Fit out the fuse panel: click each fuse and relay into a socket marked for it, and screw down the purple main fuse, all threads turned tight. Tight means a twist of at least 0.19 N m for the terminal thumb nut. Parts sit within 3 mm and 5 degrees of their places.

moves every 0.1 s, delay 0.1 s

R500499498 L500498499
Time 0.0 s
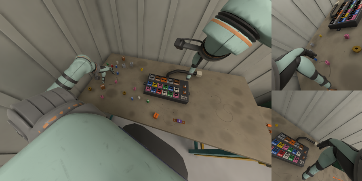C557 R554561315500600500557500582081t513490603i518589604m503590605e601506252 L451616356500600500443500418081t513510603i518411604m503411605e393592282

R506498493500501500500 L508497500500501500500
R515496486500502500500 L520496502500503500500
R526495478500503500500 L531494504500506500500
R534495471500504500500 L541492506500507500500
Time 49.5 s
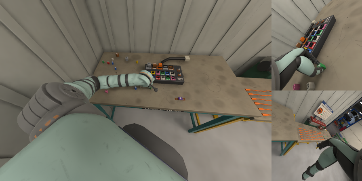C556 R647548235500600500586500550081t513490603i518589604m503590605e606524155 L525634350500600500451500413002t513473604i514453605m505463558e438596327

L500465501500496500500
L509462505500492500500
L520465510500489500500m500500498e535492513
L531478516500489501500
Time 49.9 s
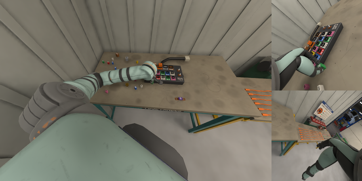C556 R647548236500600500586500550081t513490603i518589604m503590605e606524155 L528619351500600500460500408002t513473604i515453605m505463556e443593330

L539491520500489501500
L543497522501488500500t502487496m500499498
L542498522501488499500
L537500519501490499500
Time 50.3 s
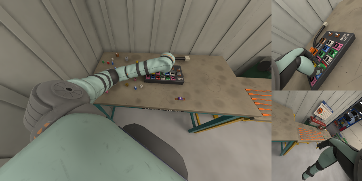C556 R647548235500600500586500550081t513490603i518589604m503590605e606524154 L545615361499600499477499403002t513473604i515453605m505463553e464590333

L531503516501491499500
L523506513501493499500
L515507509501495499500
L507505505
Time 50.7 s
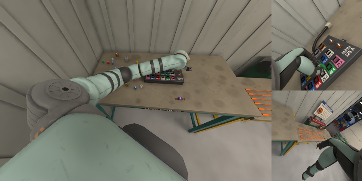C556 R647548235500600500586500550081t513490603i518589604m503590605e606524154 L558617367499600499489499401002t513473604i515453605m505462553e481585332

hold
hold
hold
L497505500502495500500
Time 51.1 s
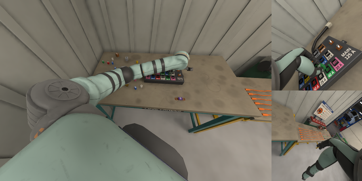C556 R647548235500600500586500550081t513490603i518589604m503590605e606524154 L559618368500600500491500400002t513473604i515453605m505462553e484584331

L497510501503491500500
L498510501502493500500
L499508500
L498506500500500500500
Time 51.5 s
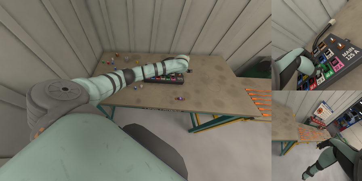C556 R647548235500600500586500550081t513490603i518589604m503590605e606524154 L559623369500600503500503400002t513473604i515453605m505462553e485586329

L498504499t503487496
L498503499
L498504499
Le500497501
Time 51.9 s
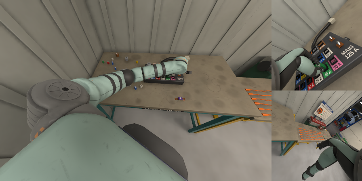C556 R647548235500600500586500550081t513490603i518589604m503590605e606524155 L559625369500600503500503400002t514473604i515453605m505462553e485587329

hold
hold
hold
L500502500t503484494i502516493
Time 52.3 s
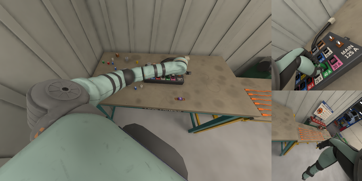C556 R647549236500600500586500550081t513490603i518589604m503590605e606524155 L559625369500600503500503400002t514472604i515453605m505462553e485586330

L500503500t504474488i504526486m500500501
L499506500t505469484i505531481
L499510500i505532480
L498513500m500500499
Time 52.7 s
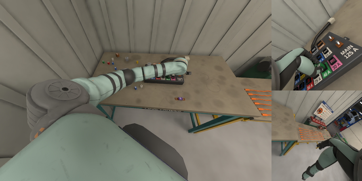C556 R647549236500600500586500550081t513490603i518589604m503590605e606524155 L560626369500600503500503400001t514471603i514453605m505462554e486586330

L498514500t504470484
L498511500
L498510501
L498504501
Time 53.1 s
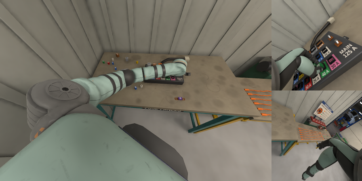C556 R647549236500600500586500550081t513490603i518589604m503590605e606524156 L560628370500600504499504400001t513471603i513453605m505462553e486587330

L498499501
L498498501
hold
hold
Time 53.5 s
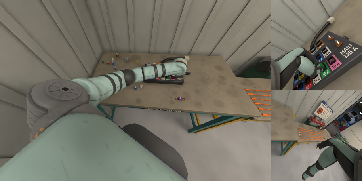C556 R647549236500600500586500550081t513490603i518589604m503590605e606524155 L559627369500600502500502400001t513472604i514454605m505462553e485587329

hold
Lt503476489i505524487
Lt501491498i502509497
Lt500501500i500499500
Lt500501500
Lt500501499i499498499
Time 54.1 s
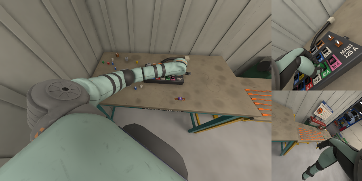C556 R647549236500600500586500550081t513490603i518589604m503590605e606524155 L559627369500600503500503400003t513473604i514452606m505462553e485587329

Lt500502500
L499498499t500505500i499493500m500500501
Lt499511500i499487500m500500502
Lm500501506
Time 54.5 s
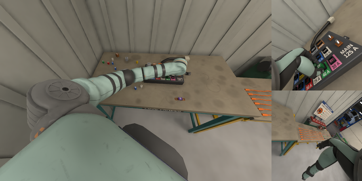C556 R647549235500600500586500550081t513490603i518589604m503590605e606524154 L559627369499600502500502400008t513476604i513449605m505462553e485587329

Lt500505500m500501504
Lm500501506
Lm500500505
L498497500t500500501
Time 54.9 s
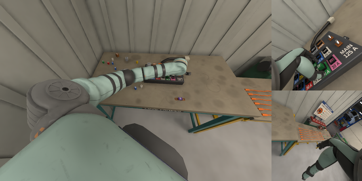C556 R647549235500600500586500550081t513490603i518589604m503590605e606524154 L559627369500600503500503400021t512484604i512438605m505464558e485587329

L497486501
L494476502
L481475507500501500500
L466480513500502500500e470499514
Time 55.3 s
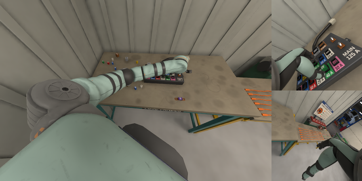C556 R647549235500600500586500550081t513490603i518589604m503590605e606524154 L558622369500600503499503400021t512485605i512438605m505463562e485586330

L457489518499502500500
L452496520499502500500
L451499520500503500500
L451499520
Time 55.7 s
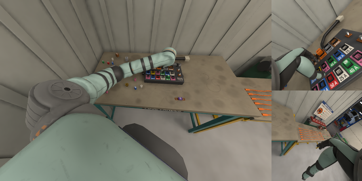C556 R647549235500600500586500550081t513490603i518589604m503590605e606524154 L541616377500600502496502400021t512484605i512438605m505463562e468586335

L452499520499502500500e456494505
L452499519499503500500e456491503
L451499520e458491500
L451499520500502500500
